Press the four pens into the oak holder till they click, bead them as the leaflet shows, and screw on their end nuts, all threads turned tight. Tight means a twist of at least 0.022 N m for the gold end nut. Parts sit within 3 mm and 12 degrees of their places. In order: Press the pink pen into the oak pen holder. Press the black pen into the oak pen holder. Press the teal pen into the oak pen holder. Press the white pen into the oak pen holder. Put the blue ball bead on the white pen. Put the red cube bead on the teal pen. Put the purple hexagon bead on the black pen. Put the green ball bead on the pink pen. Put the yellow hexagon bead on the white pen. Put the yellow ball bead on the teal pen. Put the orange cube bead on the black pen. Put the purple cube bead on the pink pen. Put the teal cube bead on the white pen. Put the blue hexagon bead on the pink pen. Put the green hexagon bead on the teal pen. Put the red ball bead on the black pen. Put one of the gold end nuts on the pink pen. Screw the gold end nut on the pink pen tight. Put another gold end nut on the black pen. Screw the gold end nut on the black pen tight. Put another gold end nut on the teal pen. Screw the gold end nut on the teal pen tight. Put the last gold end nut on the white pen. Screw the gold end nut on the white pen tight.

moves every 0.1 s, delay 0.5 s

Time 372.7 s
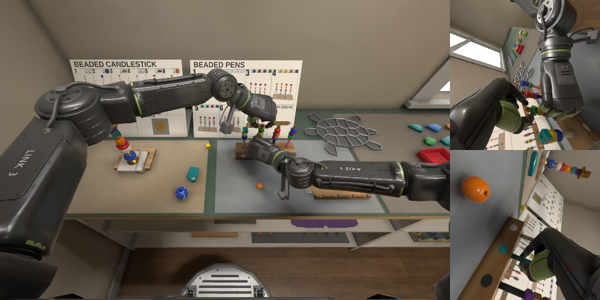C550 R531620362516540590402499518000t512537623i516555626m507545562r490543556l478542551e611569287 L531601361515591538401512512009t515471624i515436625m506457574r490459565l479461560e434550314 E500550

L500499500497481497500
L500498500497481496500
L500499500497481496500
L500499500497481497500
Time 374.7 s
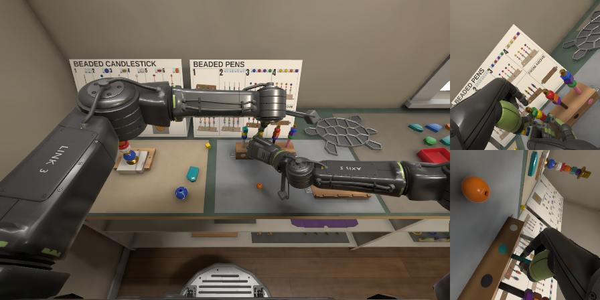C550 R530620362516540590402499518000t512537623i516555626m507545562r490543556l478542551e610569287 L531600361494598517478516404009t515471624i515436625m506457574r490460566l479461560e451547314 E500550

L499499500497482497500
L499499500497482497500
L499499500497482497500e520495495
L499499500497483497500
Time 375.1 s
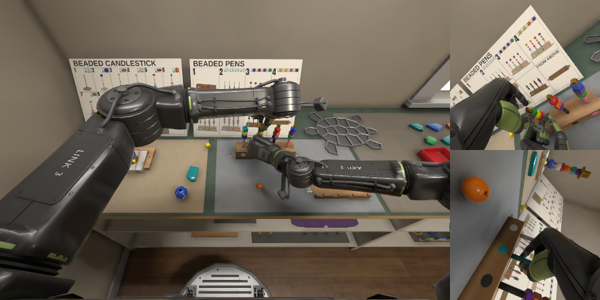C550 R530619362516540590402499518000t512537623i516555626m507545562r490543556l478542551e611569287 L531600361495599511507511401009t515471624i515436625m506457574r490460566l479461560e459550313 E500550

L499498500498484497500
L499499500498486498500
L499499500499492499500
hold
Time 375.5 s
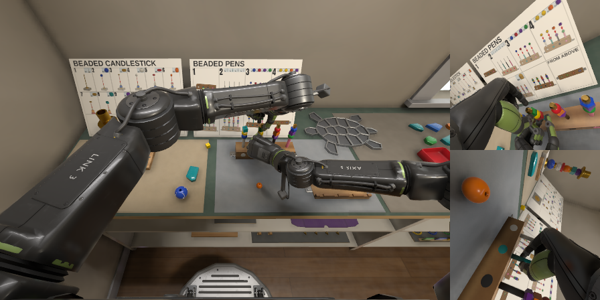C550 R530619362516540590402499518000t511537623i516555626m507545562r490543556l478542551e610569287 L531600362497600504535505406009t515471624i515436625m506457574r490460566l479461560e466551311 E500550

hold
hold
L499499499
L501499495
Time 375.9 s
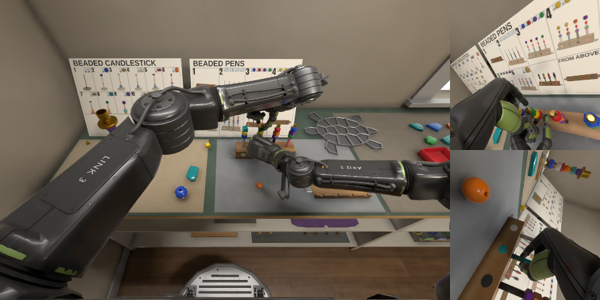C550 R530619362516540590402499518000t511537623i516556626m507545562r490543556l478542551e610569287 L531600362500600500555500417009t515471624i515436625m506457574r490460566l479461560e474550309 E500550

L504499492499501500500
L507499494
L508499497
L510499495
L509499491
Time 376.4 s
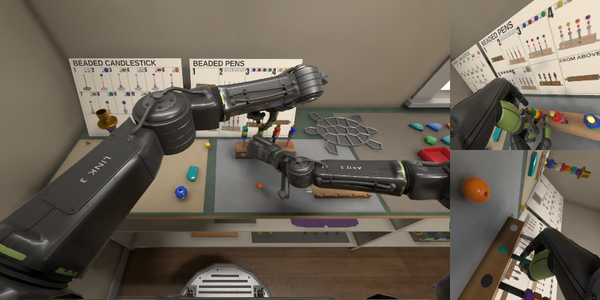C550 R530619362516540590402499518000t511537623i516556626m507545562r490543556l478542551e610569287 L531600362500600500556500417009t515471624i515436625m506457574r490460566l479461560e474550309 E500550

L504500486i500506499
L497500483
L487500489i499504499
L482499498i499500500
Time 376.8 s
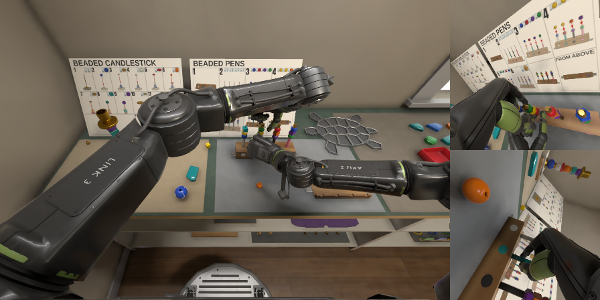C550 R530619361516540590402499518000t511537623i516555626m507545562r490543556l478542551e611569287 L534600360500600500555500417011t515471624i515432626m506456574r490460566l479461560e477550308 E500550

L487499506i500499500
L494499511i500498500
L500499512
L504499509
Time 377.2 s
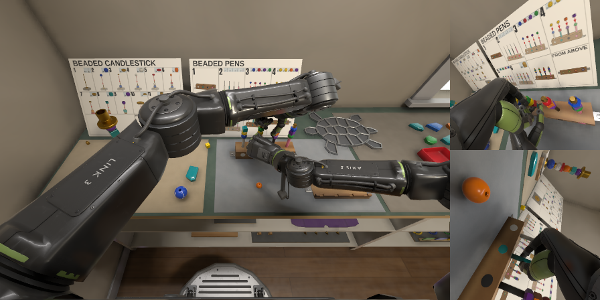C550 R530619361516540590402499518000t511537623i516556626m507545562r490543556l478542551e610569287 L535600354500600500555500416009t515471624i515437625m506457574r490460566l479461560e477550308 E500550

L508499505
L510499501i500501500
L510499496i500503500e511495495
L508499491e507496497
